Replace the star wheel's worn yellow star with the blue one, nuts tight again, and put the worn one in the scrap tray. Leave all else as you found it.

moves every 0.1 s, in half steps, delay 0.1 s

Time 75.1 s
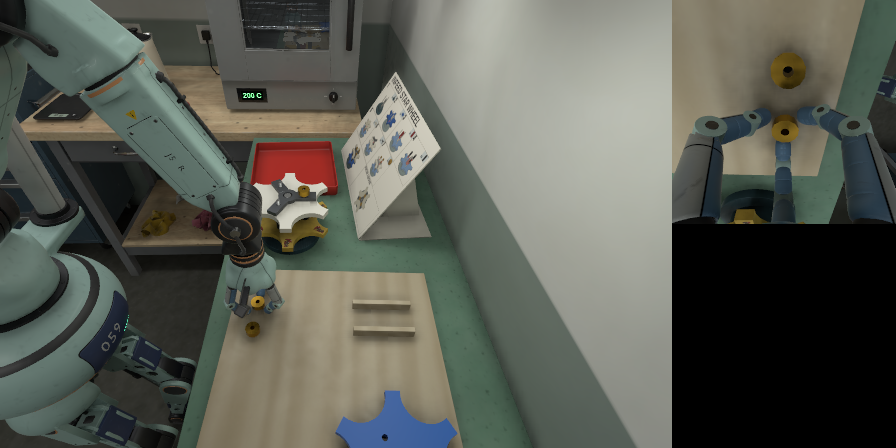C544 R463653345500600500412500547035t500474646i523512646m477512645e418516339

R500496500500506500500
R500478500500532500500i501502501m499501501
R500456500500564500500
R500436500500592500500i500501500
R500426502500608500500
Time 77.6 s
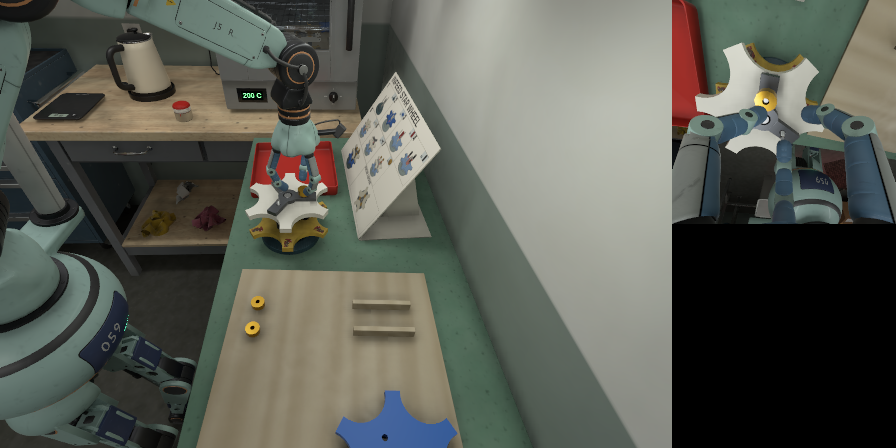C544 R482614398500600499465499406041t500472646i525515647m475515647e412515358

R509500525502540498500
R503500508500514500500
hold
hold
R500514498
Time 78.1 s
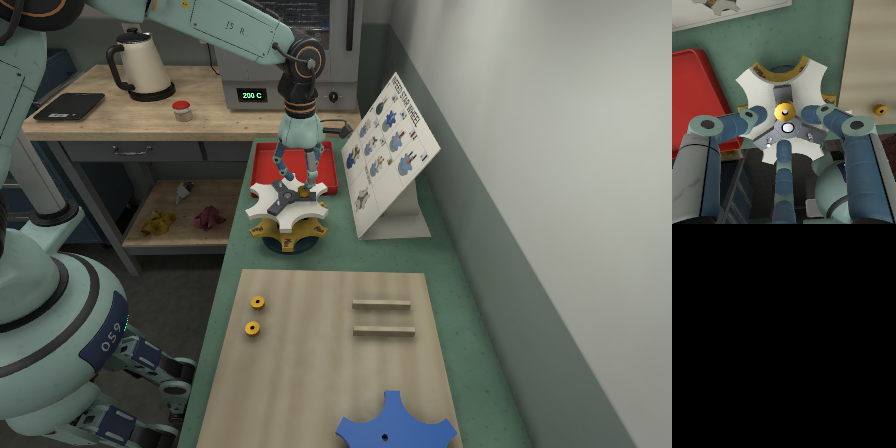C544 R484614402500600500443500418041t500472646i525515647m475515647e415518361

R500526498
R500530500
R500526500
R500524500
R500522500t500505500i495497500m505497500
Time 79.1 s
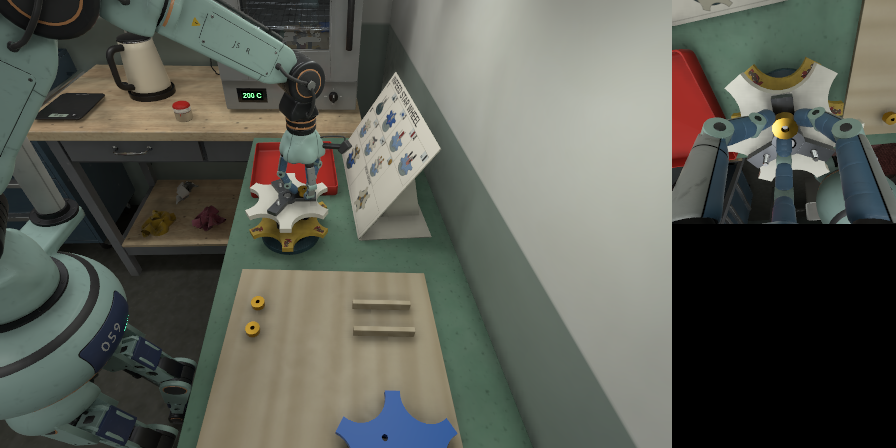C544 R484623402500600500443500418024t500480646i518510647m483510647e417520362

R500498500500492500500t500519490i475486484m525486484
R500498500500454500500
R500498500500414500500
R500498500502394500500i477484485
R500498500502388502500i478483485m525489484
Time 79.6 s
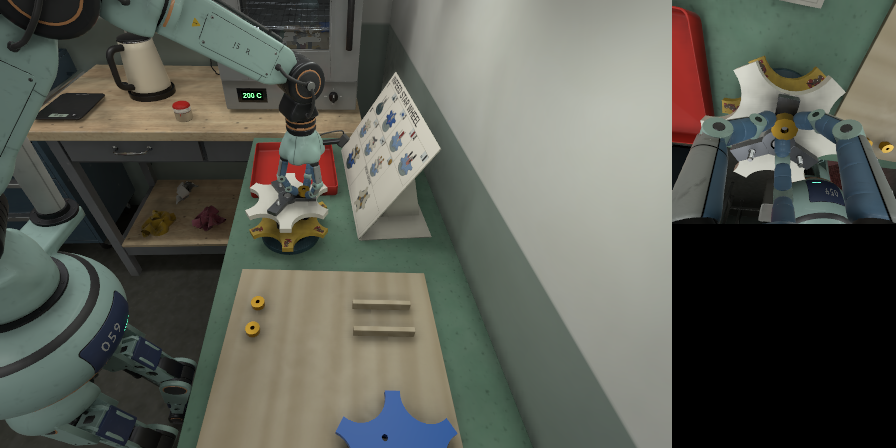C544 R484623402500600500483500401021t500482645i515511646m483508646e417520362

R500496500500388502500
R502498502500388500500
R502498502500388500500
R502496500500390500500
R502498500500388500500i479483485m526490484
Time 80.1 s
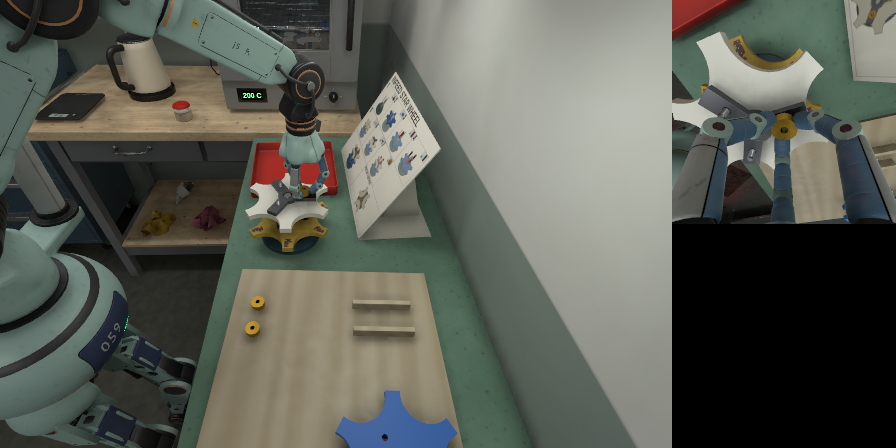C544 R484623402500600500576500435021t500482645i515511645m483508646e417520362

R502498502500388500500
R502498502500388502500
R502498502500388502500i480482485m527491484
R502498502500388500500
R502498502502388500500
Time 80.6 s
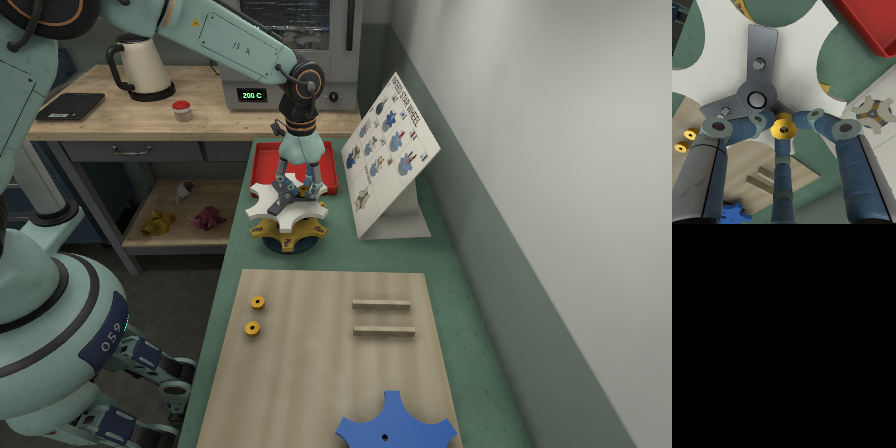C544 R484623402500600500594500533021t500481645i516510645m483508646e417520362

R502498502500388502500
R502498502500390502500i478486485m524489485
R500498502500388500500
R500498502500388500500i475489485m521486486
R500498502500388500500
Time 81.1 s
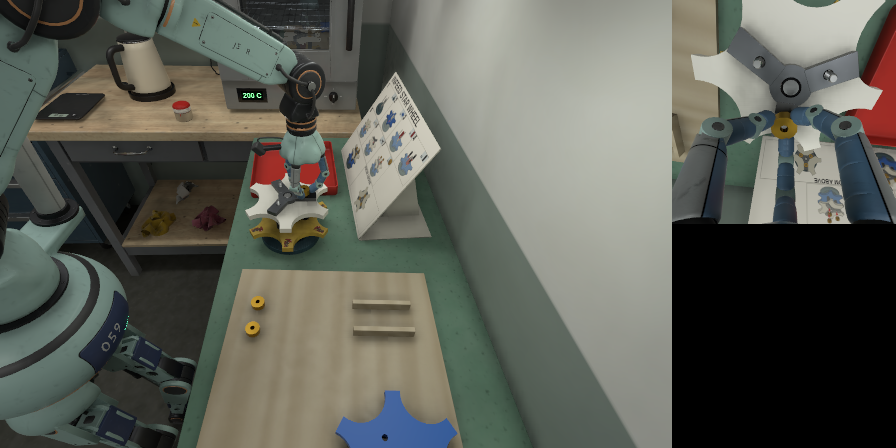C544 R484623402500600500518500598021t500481645i518506645m486511645e417520362

R500498502500390500500
R500498502500388500500
R500498502500388502500t500519490i475489485m521485486
R500498502500388502500
R500498500500390500500t500515493i480492490m516488490
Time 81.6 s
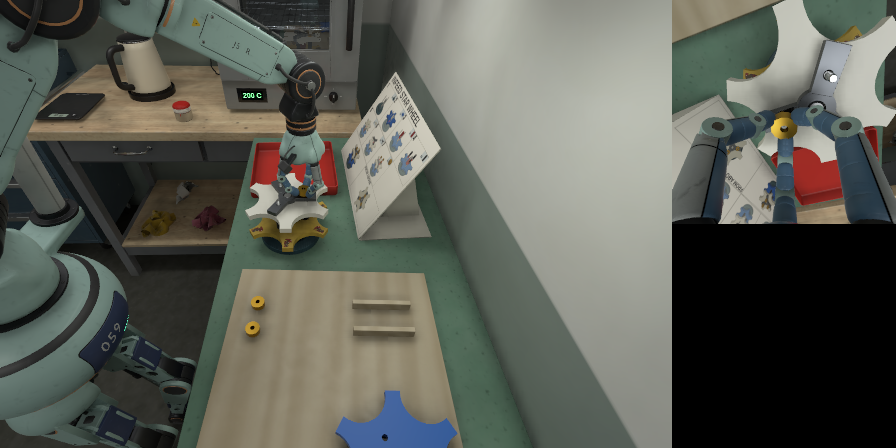C544 R484623402500600500425500566021t500481645i518507646m486510645e417520362

R500496500500392500500t500505498i493497497m506496497
R500496502500402500500t500499500i501499500m500501500
R500498502500440500500t500497500i503499500m499503500
Rt500495500i504500500m497503500
Rt500492500i505503499m493504500
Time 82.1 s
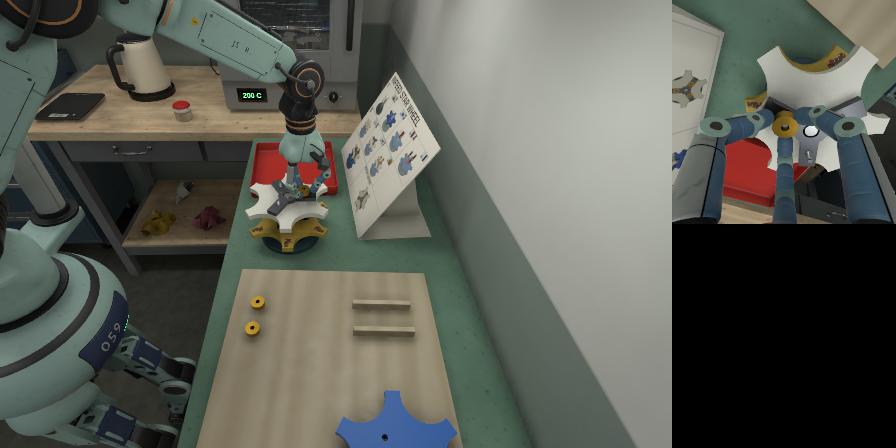C544 R484622402500600500400500494026t500479646i520510647m484511646e417520362

Rt500495500i505504499m493502500
Ri503504500
R500500498500508500500t500499501i501502501
R500500500500550500500m499500501
R500500500500594500500
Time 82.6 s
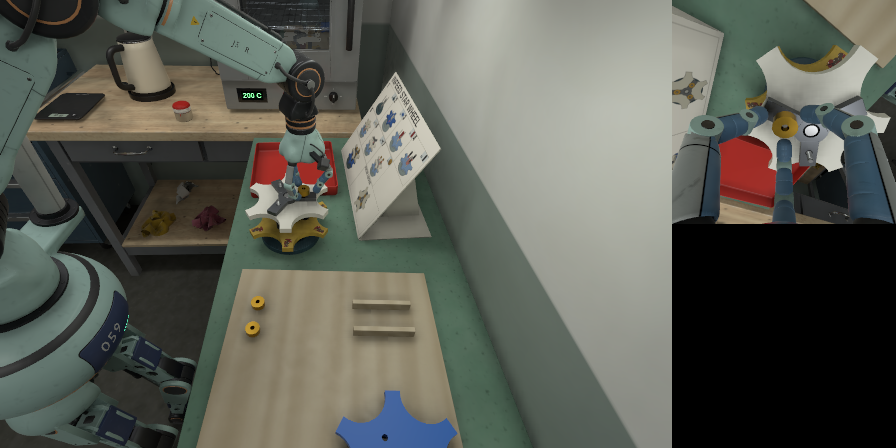C544 R484622402501600500400501501039t500472646i525514646m477514646e417520362

R500500500500616500500
R500500500500620500500
R500500500500620498500
R500500500500618498500
R500500500500620500500
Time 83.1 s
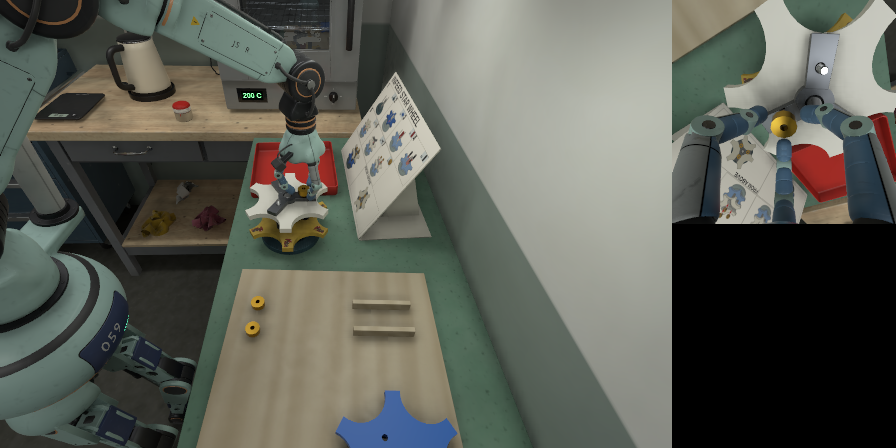C544 R484622402501600500453500588040t500472647i525514647m476514647e417520362

R500500500500620500500
R500500500500620500500
R500500500500620500500
R500500500500620498500
R500500500500618498500
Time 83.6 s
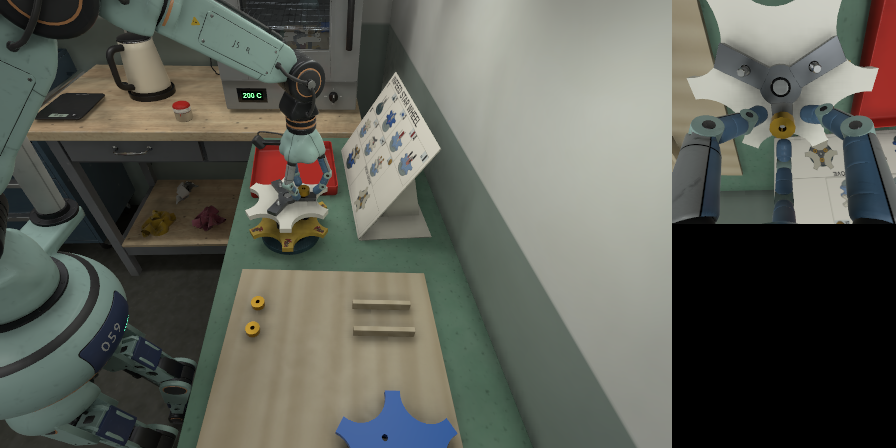C544 R484622402500600500560500580040t500472647i525514647m476514647e417520362

R500500500500618500500
R500500500500622500500
R500500500500620498500
R500500500500620498500
R500500500500618500500
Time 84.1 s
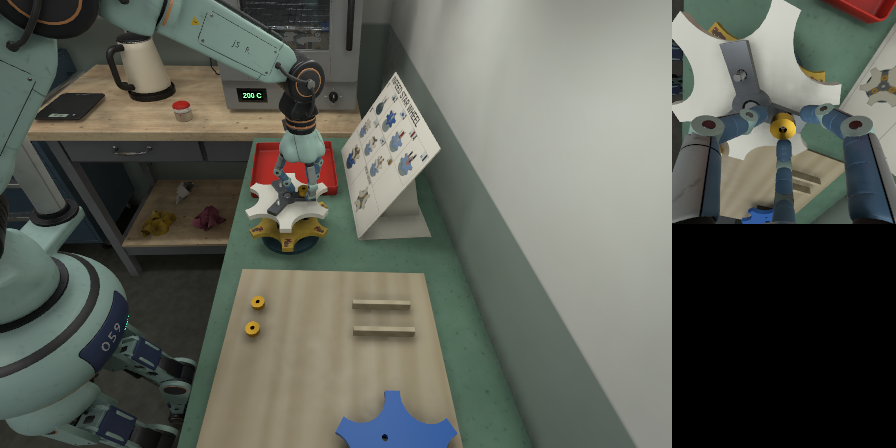C544 R484622402500600500598500481040t500472647i525514647m476514647e417520362

R500500500500618500500
R500500500500620498500
R500500500500618498500
R500500500500620498500
R500500500500622500500
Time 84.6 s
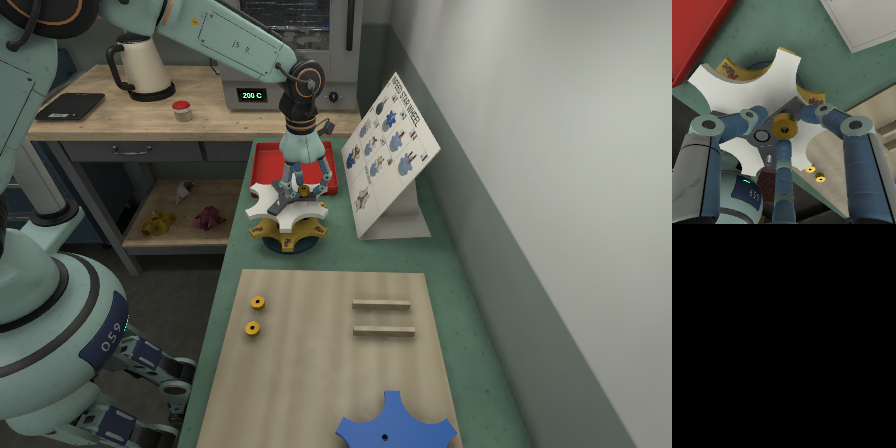C544 R484622402500600500527500404040t500472647i525514647m476514647e417520362

R500500500500622500500
R500500500500612498500t500506500i494497500m506497500
R500500500500570498500t500504499i497499499m503498499
R500500500t500507498i491495497m509495497
Rt500505500i495498500m505497500
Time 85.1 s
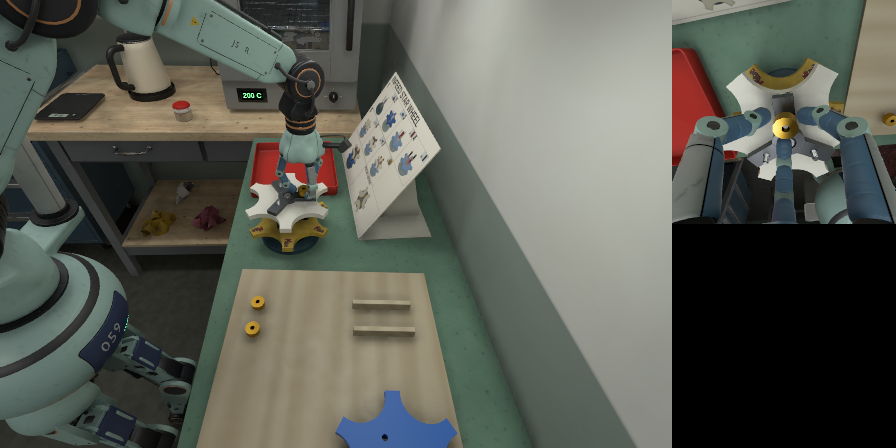C544 R484622402500600500443501418031t500476646i521512646m480512646e417520362

Rt500503501i497499501m503498501
R500500500500500500500t500503501i502502501m498501501
Ri499500499m501499499
Rt500505497i491495496m509495496
Rt500510495i484490492m516491492
Rt500514493i481489490m520489489
R500500500500492500500t500513494
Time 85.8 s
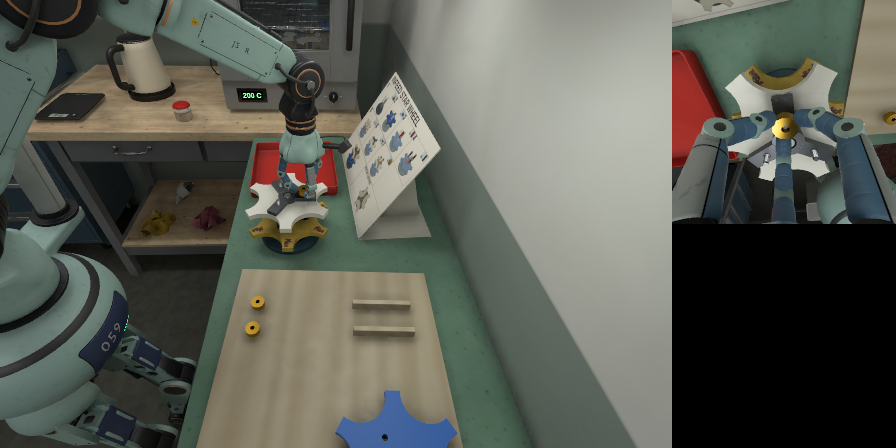C544 R484622402500600500443500418021t500482646i517510646m483509646e417520362

R500500500500454500500
R500500500500412500500
R500498500500394502500
R502498500500390502500
R502500500500390500500
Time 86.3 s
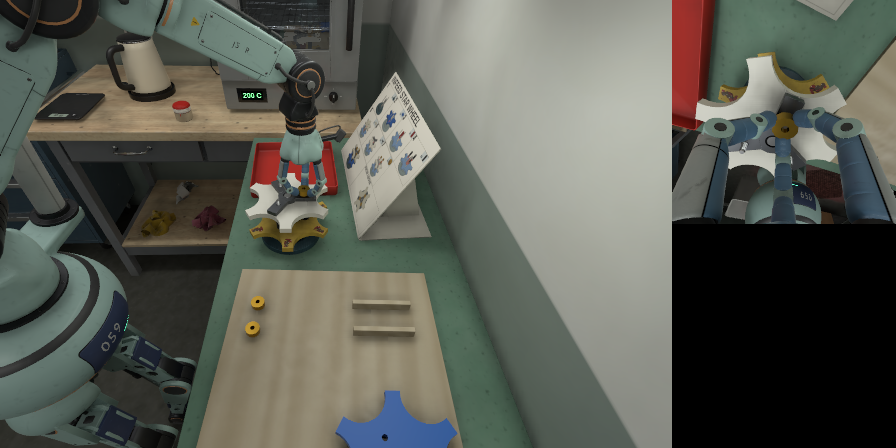C544 R484622402500600500503500400021t500483646i517510646m483508646e417520362

R502500500500388500500
R502498500500388500500
R502498500500388500500
R502500500500388500500
R502500500500386502500i484489491m521493490
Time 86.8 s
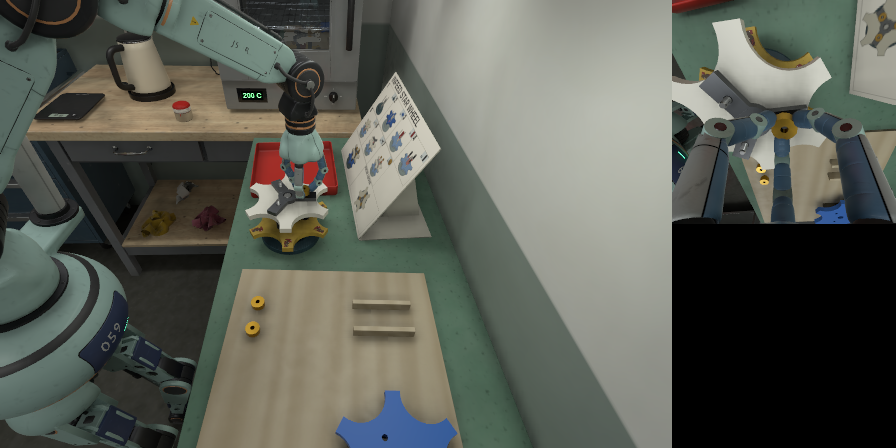C544 R483622402501600500588499452021t500482646i516510646m482507646e417520362

R502500502500388502500
R502500502500388500500
R502500502500388500500
R502500502500388502500
R502500502500390502500
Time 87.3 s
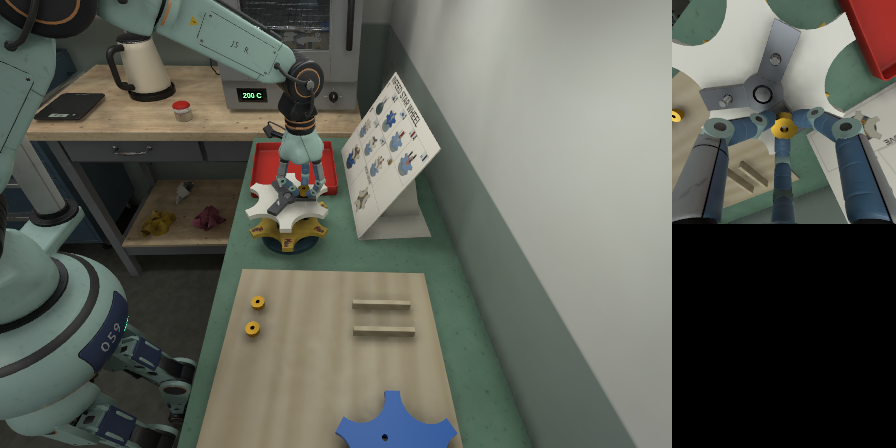C544 R483622402500600500585500552021t500482646i517509646m483508646e417520362

R502500502500388500500
R502500502500390500500
R502500504500390502500
R500500502500388502500
R500500502500388502500
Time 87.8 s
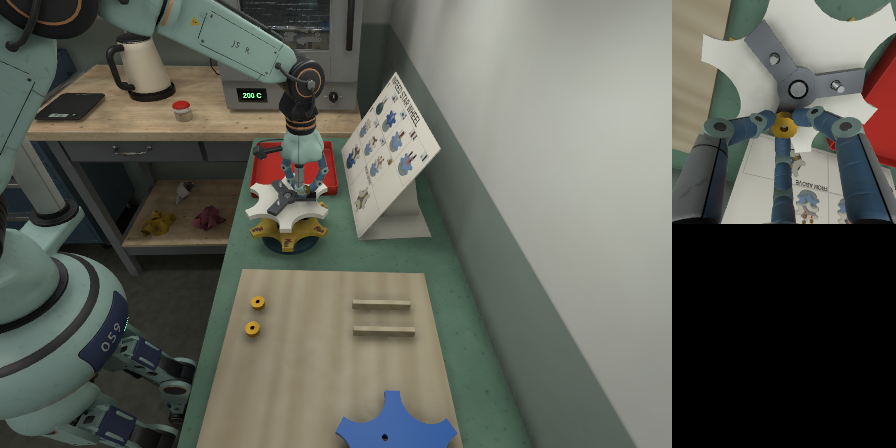C544 R484622402500600500498500600021t500482646i517508646m484508646e417520362

R500500502500388500500
R500500502500388500500
R500500502500390502500
R500500502500390502500t500510495i486494493m514494493
R500500502500392500500t500504499i495498498m505498498
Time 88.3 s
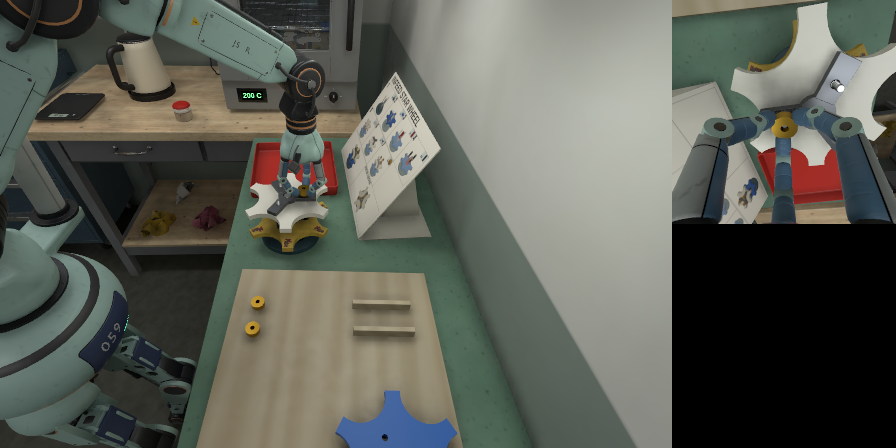C544 R484622402500600500413500549021t500482646i518508646m484508646e417520362

R500498500500402500500t500499500i501500500m499500500
R500498500500438500500t500496500i502501500m497501500
Rt500495500i504502500m496502500
R500500500t500492500i506504500m493505500
Rm494505500
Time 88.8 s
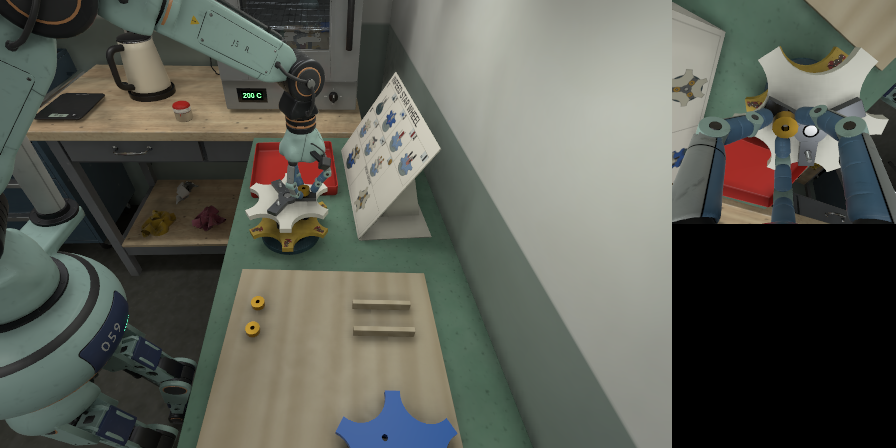C544 R484622402501600500400501494029t500477646i521510646m480510646e417520362

Ri502503500m497503500
R500500500500508500500
R500500500500550500500m500501500
R500500500500594500500
R500500500500616500500
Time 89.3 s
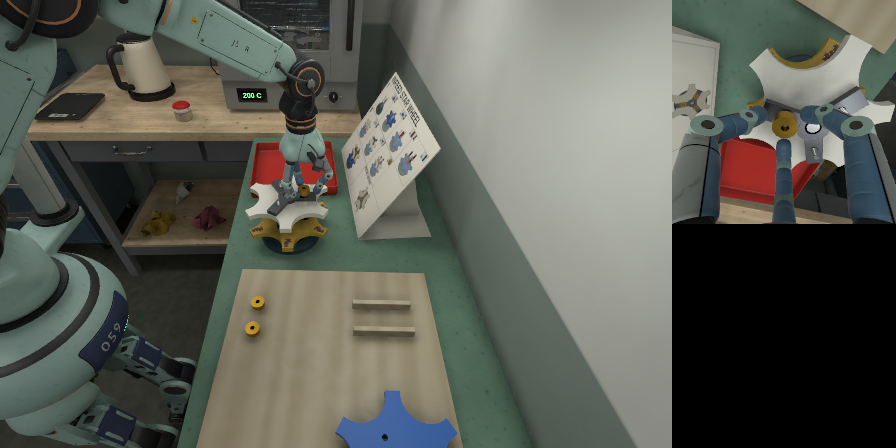C544 R484622402500600500402500520039t500472646i524514647m476514646e417520362

R500500500500618500500
R500500500500620498500
R500500500500620498500
R500500500500620500500
R500500500500620500500
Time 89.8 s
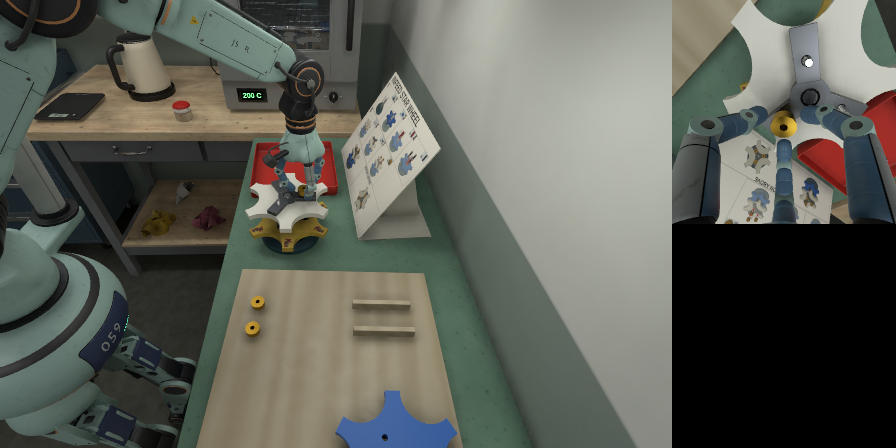C544 R484622402500600500474500596040t500472646i524514647m476514646e417520362

R500500500500620500500
R500500500500620498500
R500502500500620498500
R500500500500620500500
R500500500500620500500
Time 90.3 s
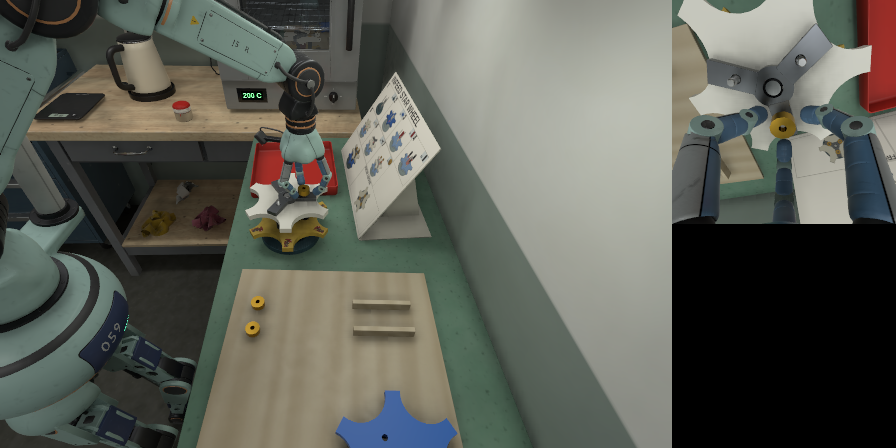C544 R484622402500600500576500565040t500472646i524514647m476514646e417520362

R500500500500620498500
R500500500500618498500
R500500500500620500500
R500500500500620500500
R500500500500618498500
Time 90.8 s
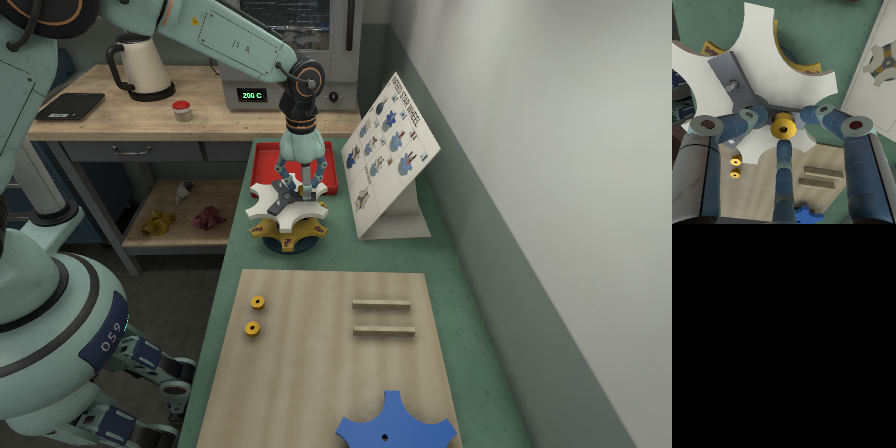C544 R484622402500600500592500461040t500472646i524514647m476514646e417520362

R500500500500620498500
R500500500500622498500
R500500500500622498500
R500500500500618498500
R500500500500618500500
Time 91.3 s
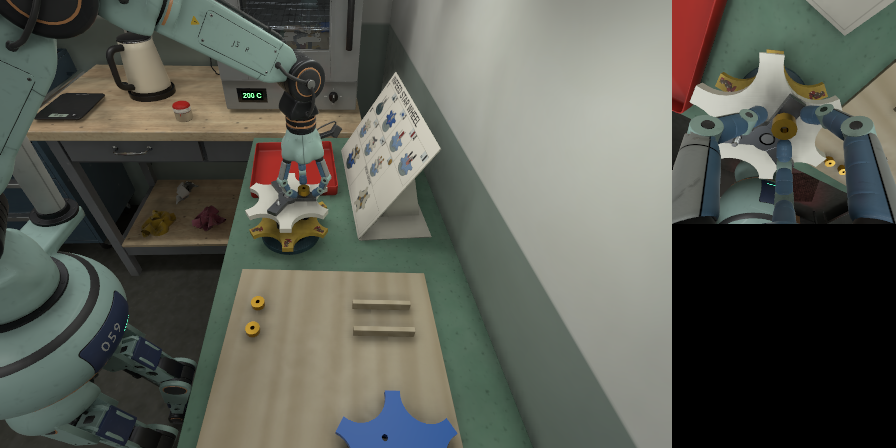C544 R484622402500600500504500400040t500472646i524514647m476514646e417520362

R500500500500612500500t500505500i495497500m505497500
R500500500500572500500t500511500i490494500m510494500
Rt500511500
Rt500504499i495497498m505497498
Rt500506496i489494494m510494494
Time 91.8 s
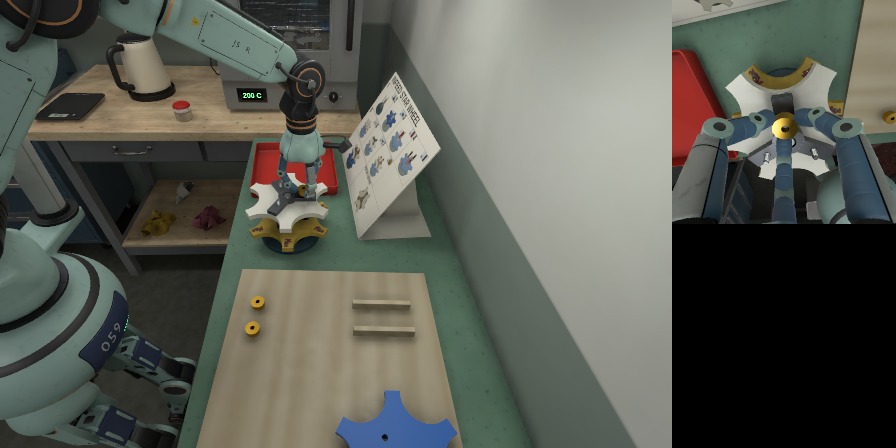C544 R484622402500600500443500418024t500481647i518510647m482510647e417520362

Rt500512493i482490489m517490489
R500500500500492500500m517490490
R500498500500454500500i483490490
R500498500500412500500
R500498502500394500500m517492491
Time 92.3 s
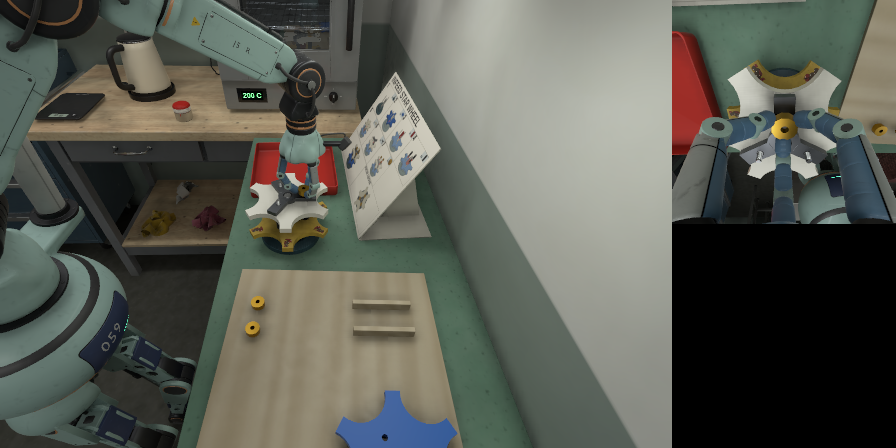C544 R484622402500600500464500407021t500482645i516511646m483508645e417520362

R500498502500390500500
R502498500500390500500
R502498500500388502500i485488491m518493491
R502498500500388502500
R502498502502388502500
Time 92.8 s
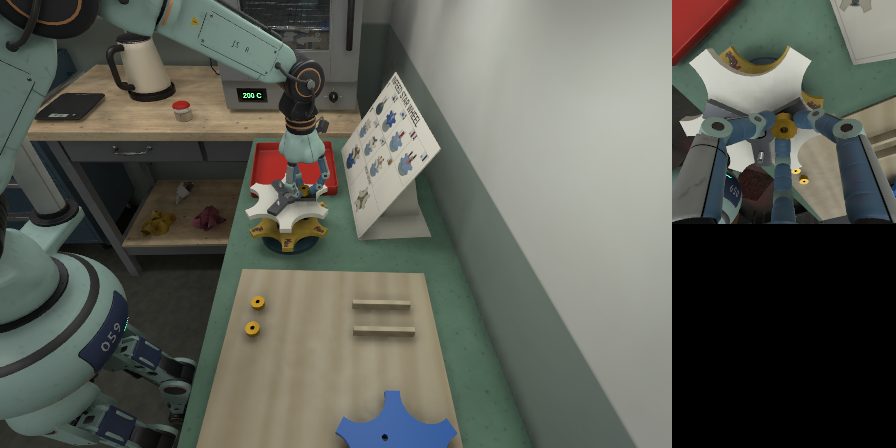C544 R484622402500600499561499421021t500481645i516510645m483508646e417520362

R502498502502388500500
R502498502500390500500
R502498502500388500500
R502498502500388502500
R502498502500390500500i486488492m519494491
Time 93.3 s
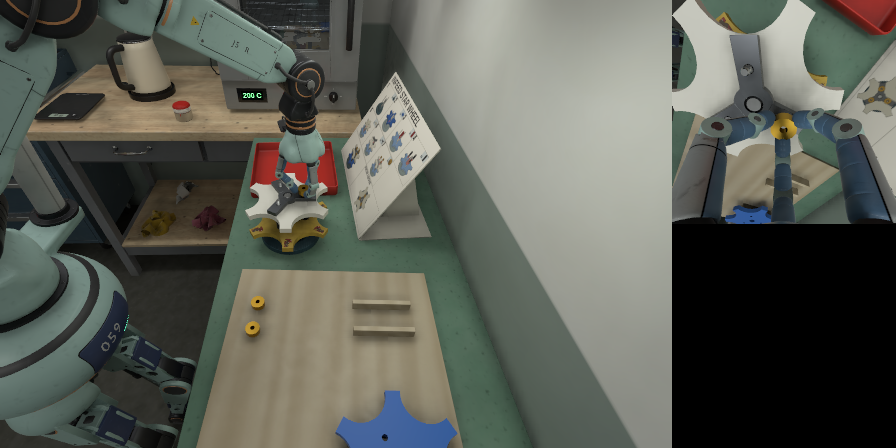C544 R484622402500600500599500514021t500481645i516510645m483508646e417520362

R500498502500390500500
R500498502500388502500
R500498502500388502500
R500498502500388500500
R500498502500388500500t500513494i485490491m517495492
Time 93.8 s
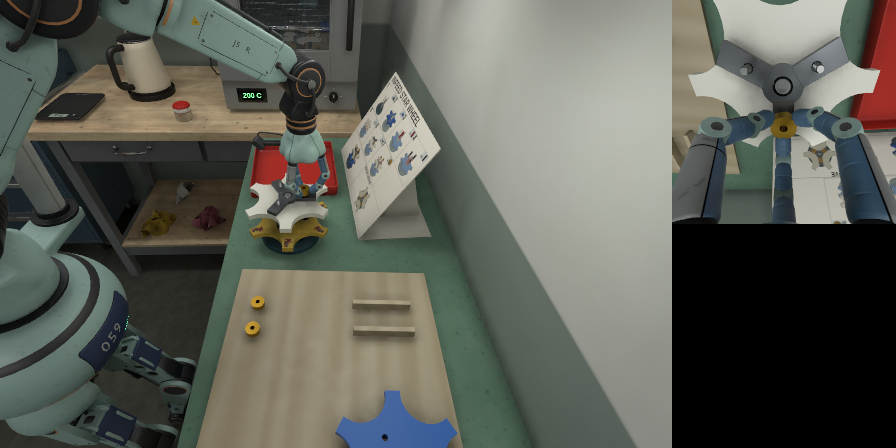C544 R484622402500600500539500592021t500480645i517508646m484508645e417520362

R500498502500388502500
R500498502500388502500
R500498502500388500500
R500498500500388500500i483490490m515494492
R500498500500390500500
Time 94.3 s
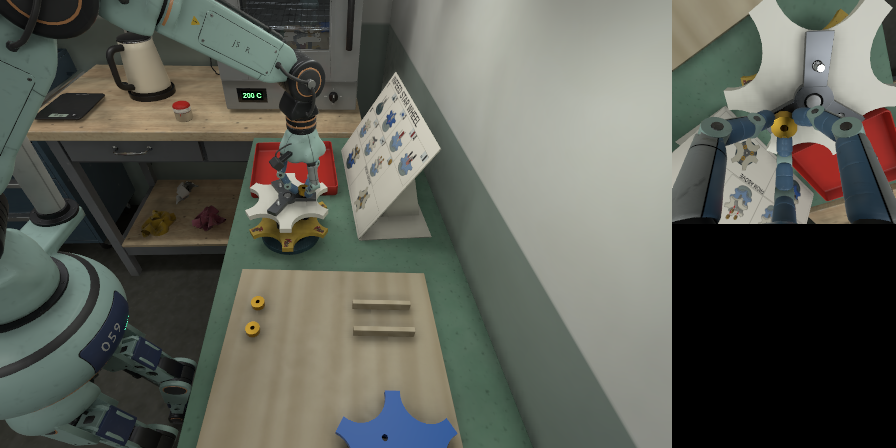C544 R484622402500600500439500580021t500481645i518508646m485509645e417520362

R500498500500390500500t500510496i487493493m511495494
R500498500500392500500t500503499i495497498m504498498
R500498500500404502500t500498500i501500500m499500500
R500498500500440502500t500496500i503501500m498501500
R500500500500478500500t500495500i504501500m497503500
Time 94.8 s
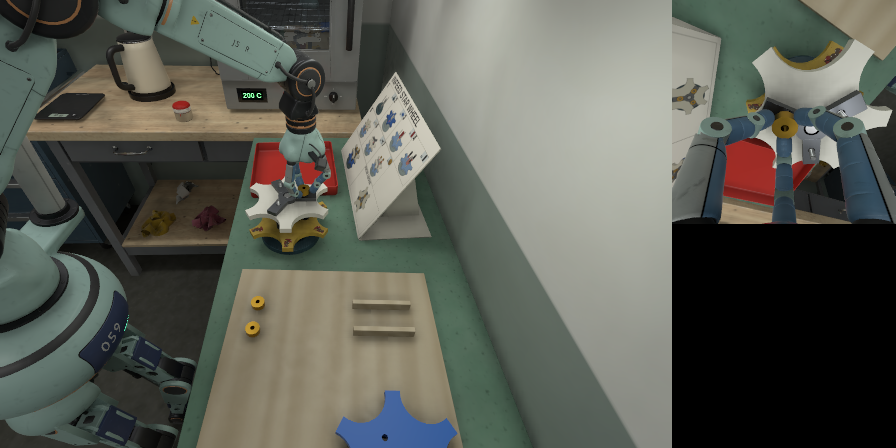C544 R484622402500600500400500498025t500479646i519510647m483510646e417520362

R500500500t500494500i506503499m493505500
Rt500496501i504503500m494503501
R500500500500510500500t500497501i502503500
R500500500500550500500
R500500500500594500500m499500500
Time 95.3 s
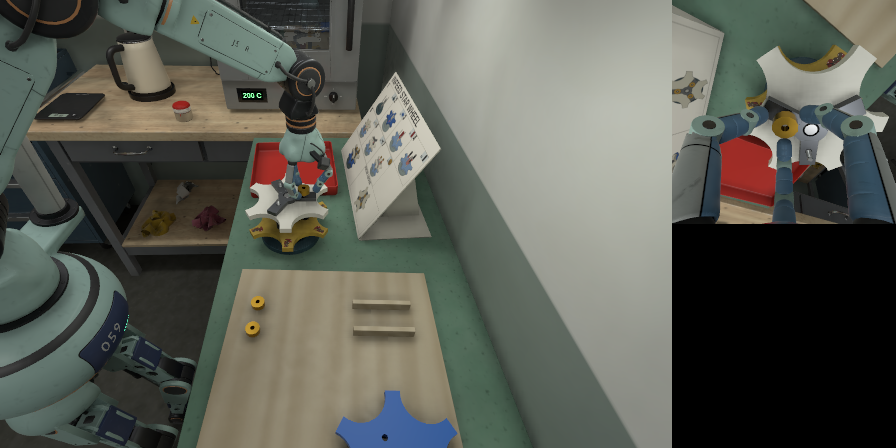C544 R484622402500600500400500501038t500473646i524513646m477514647e417520362

R500500500500616498500
R500500500500618498500
R500500500500620500500
R500500500500622500500
R500500500500620500500
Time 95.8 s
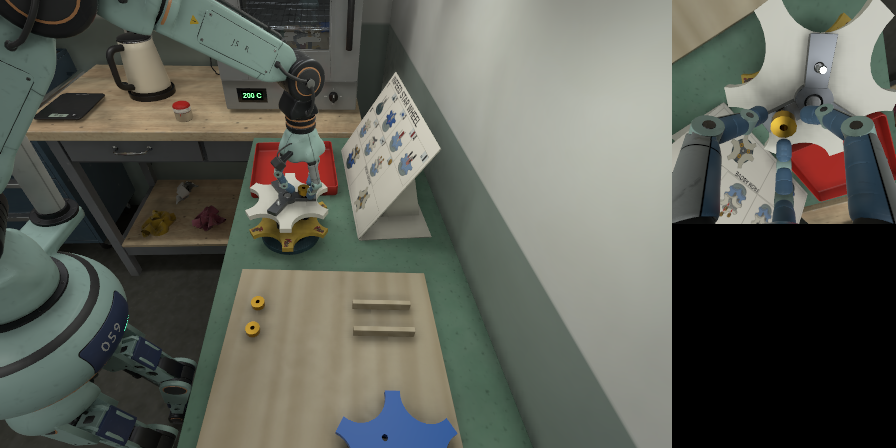C544 R484622402500600500453500588039t500472647i524514646m476514646e417520362

R500500500500620500500
R500500500500618500500
R500500500500620498500
R500500500500620498500
R500500500500620500500
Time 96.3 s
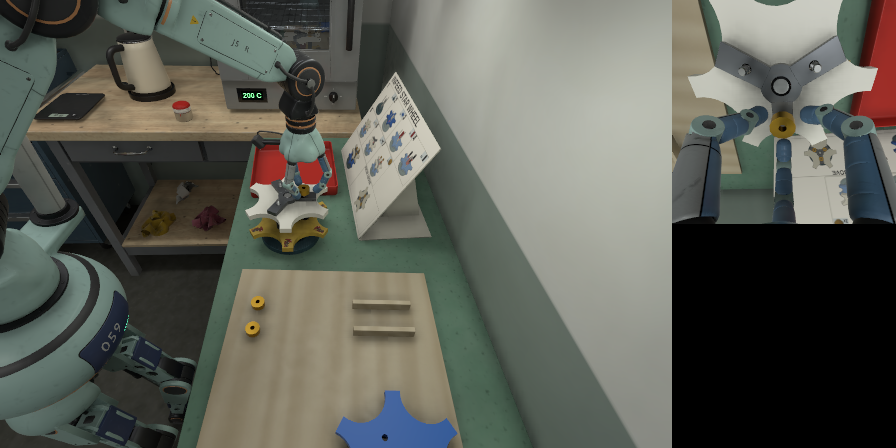C544 R484622402501600500560500580039t500472647i524514646m476514646e417520362

R500500500500618500500
R500500500500620500500
R500500500500618498500
R500500500500620498500
R500500500500620500500
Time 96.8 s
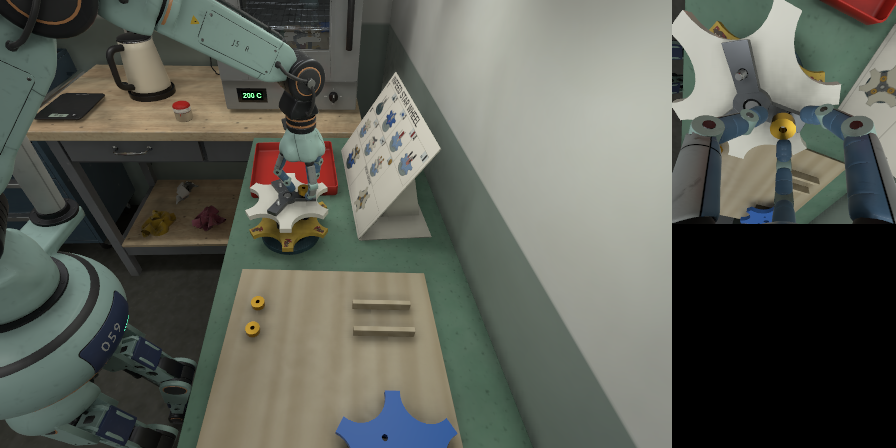C544 R484622402500600500598500482039t500472647i524514646m476514646e417520362

R500500500500620500500
R500500500500620498500
R500500500500618498500
R500500500500620498500
R500500500500620500500
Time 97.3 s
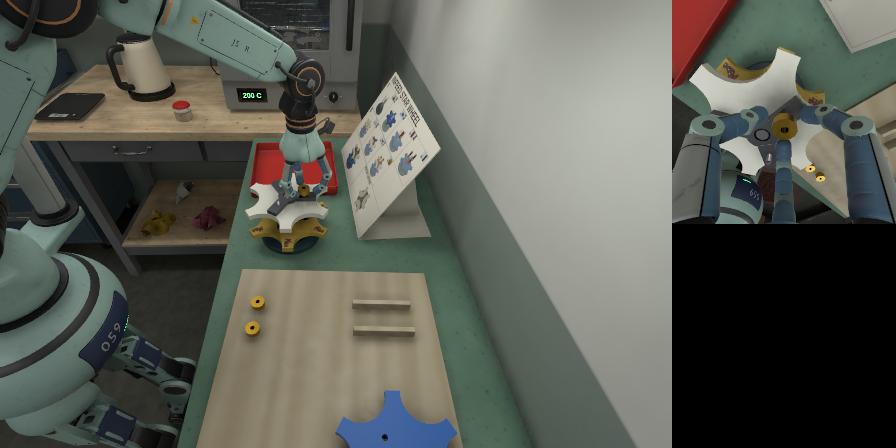C544 R484622402500600500527500404039t500472647i524514646m476514646e417520362

R500500500500620500500
R500500500500612498500t500506500i496498500m505497500
R500500500500572498500t500512500i490495500m510494500
R500500500500526500500i490494500m509495500
Rt500504498i495497498m506497498
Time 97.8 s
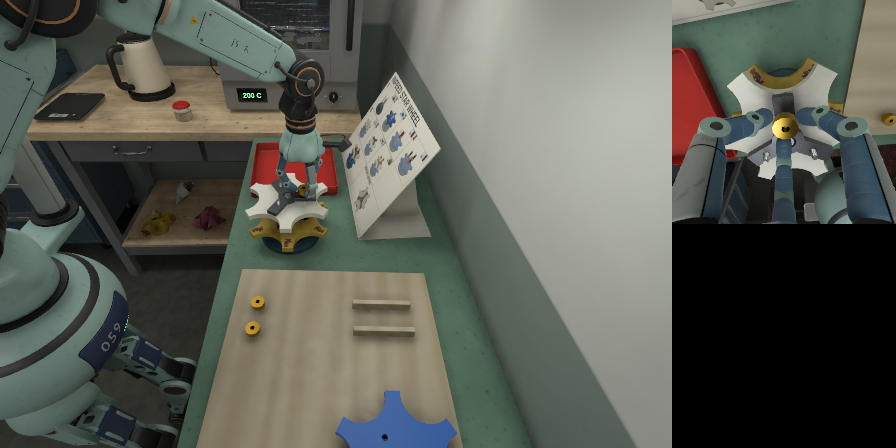C544 R484622402500600500443501418025t500480647i519511647m482510647e417520362

Rt500507496i490494494m511494494
Rt500512493i483490490m518490489
R500500500500492500500t500513493i482490490m518490489
R500498500500454500500t500512494
R500498500500412500500m518491490
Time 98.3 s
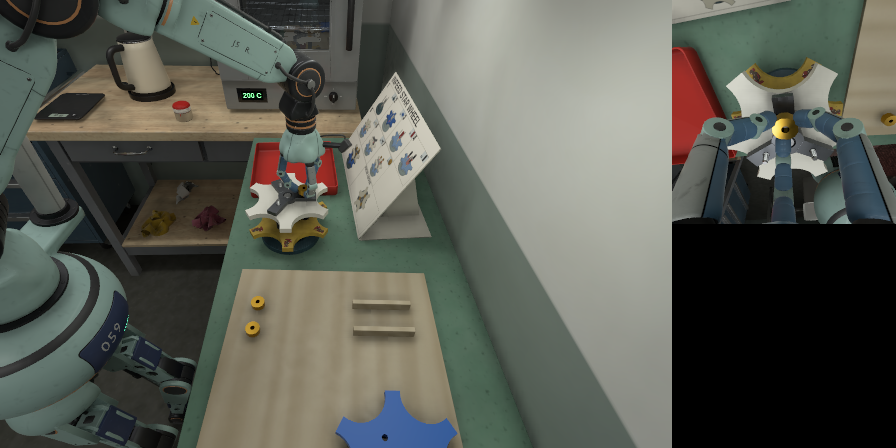C544 R484622402500600500448500414021t500483645i517510646m483509646e417520362

R500498500500392500500
R502498500500388500500i484490491m518492490
R502498500500388500500
R502498500500390502500
R502498500500388502500
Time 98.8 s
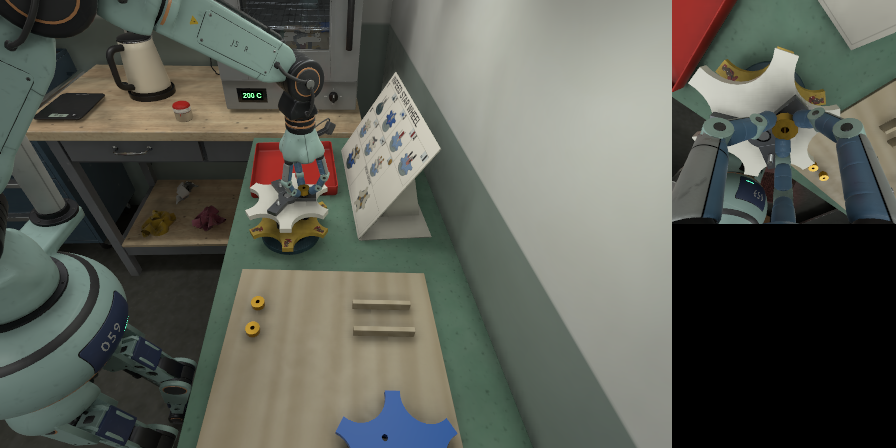C544 R483622402500600500544500410021t500483645i517510646m483508646e417520362

R502498500500388500500
R502498500502390500500
R502498502500390502500
R502498502500388502500
R502498502500386500500
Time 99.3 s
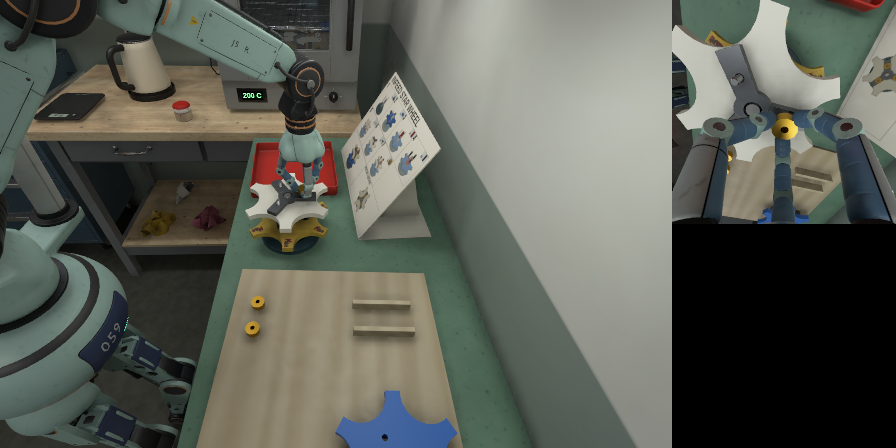C544 R483622402500600500600500492021t500482645i516509645m482508646e417520362

R502498502502388500500
R502498502500388500500m519493490
R502498502500390500500
R502498502500390502500
R502498502500390502500
